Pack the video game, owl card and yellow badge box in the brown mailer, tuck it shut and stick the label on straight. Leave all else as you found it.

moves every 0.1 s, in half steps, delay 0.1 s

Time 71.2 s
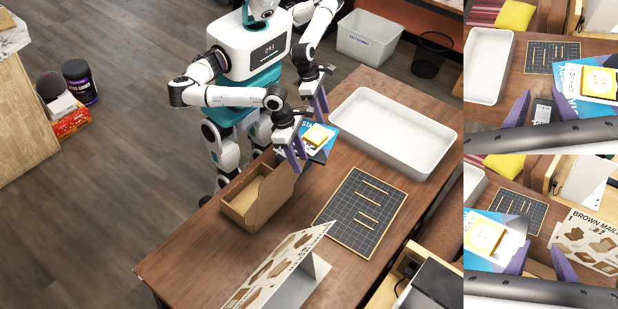C549 R556769470536591481456499410049e463723507 L583769525537591484457501409050e588703604

B498500492
B497500490
B497500488
B497500485
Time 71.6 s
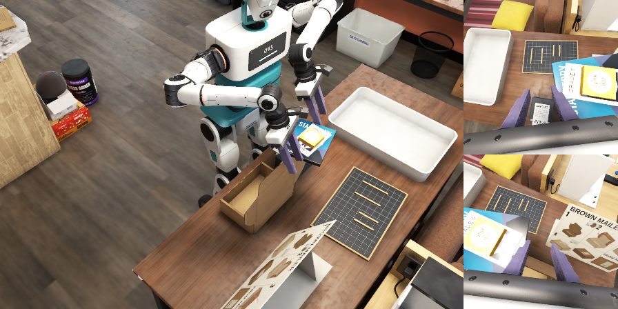C549 R552769470536591480454499411049e459723509 L579769524537591483455501411050e587703603

B497500484
B497500484
B497500484
B497500484
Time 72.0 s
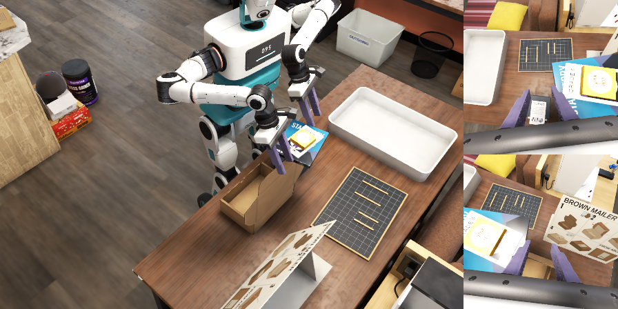C549 R543769469535591479450499413049e453723512 L573769521536591481451501413050e585703601

B497500484
B497500485
B498500486
B498500488
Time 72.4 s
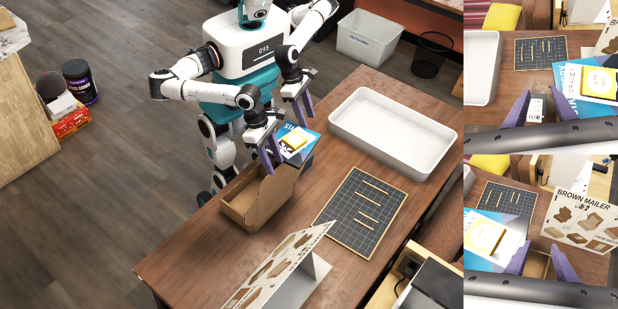C549 R535769469534591477446499416049e447723516 L567769520535591480447501415050e583703598

B498500491
B499500493
B499500496
hold
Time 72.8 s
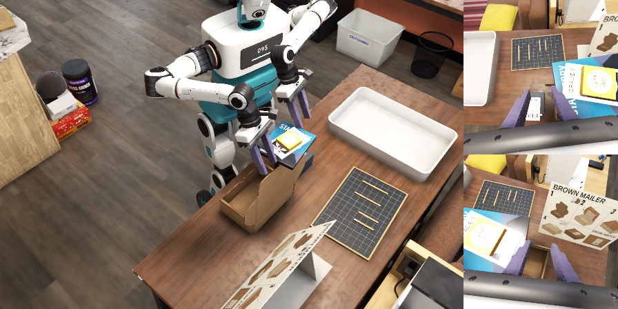C549 R530769469533591476444499417049e443723519 L564769519534591479445501417050e581703597

B500500498
B500500496
B499500493
B498500490
